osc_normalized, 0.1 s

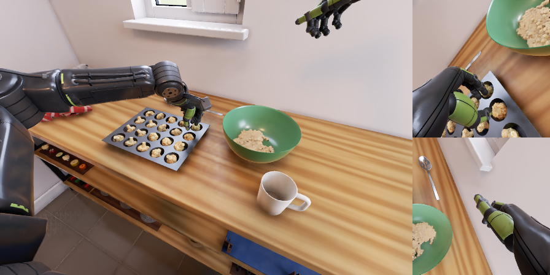R 622 -137 335, 0 -1 -100, 87 49 -1, 0, tips 64 96 80, 23 81 105, 5 84 111, -13 78 105, -32 69 91. L 546 195 74, 1 16 -99, -95 30 3, 23, tips 15 -27 124, 24 -65 125, 6 -65 125, -10 -40 66, -21 -39 59. Base. Head 15 42. Camera 104 22 437, 72 19 -67, 26 -97 0

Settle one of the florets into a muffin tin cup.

[0.000, 0.000, 0.000, 0.000, 0.000, 0.000, 1.00, 0.000, 0.000, 0.000, 0.000, 0.000, 0.000, 0.000, 0.000, 0.000, 0.000, 0.000, 0.000, 0.000, 0.000, 0.000, -0.066, 0.000, 0.001, 0.061, -0.011, 0.091, 0.61, 0.000, 0.000, 0.000, 0.000, 0.000, 0.000, 0.000, 0.000, 0.000, 0.000, 0.000, 0.000, 0.000, 0.000, 0.000, 0.000, 0.000, 0.000, 0.000, 0.000]
